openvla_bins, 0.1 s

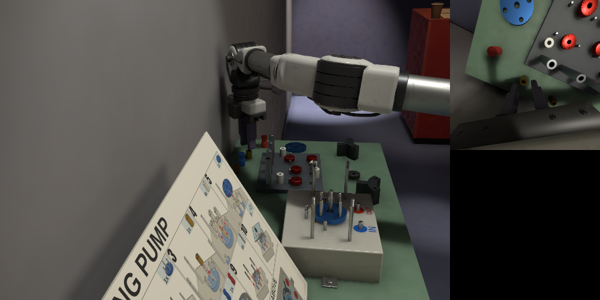R 60 -20 1161, 6 92 39, 49 32 -81, 26. Base. Camera 1348, -5 -91 -40

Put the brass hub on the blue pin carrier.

129 133 132 128 128 128 60 128 128 128
